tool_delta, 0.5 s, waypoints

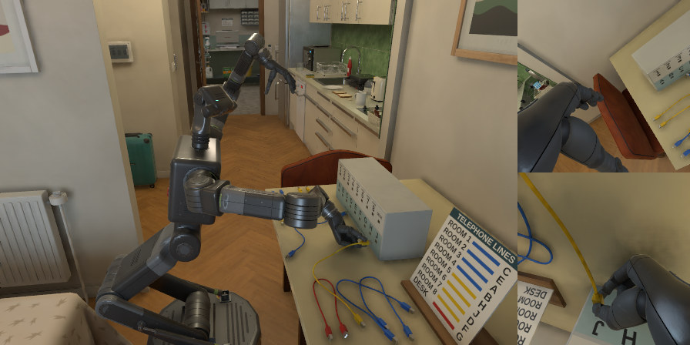R 347 711 1007, 82 3 -57, -5 100 -1, 0, tips 15 36 124, 16 57 126, 6 45 63, -10 43 56, -22 42 51. L 87 291 1542, 0 100 0, -99 0 -11, 96, tips 15 12 123, 21 -106 124, 4 -106 125, -13 -107 122, -28 -104 102. Base. Camera 1557, -1 40 92, 100 2 0

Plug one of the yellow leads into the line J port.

R490500506498502502500t504528487i507470484m500499500r500500500l500500500 L500500500500500500500 B500500500
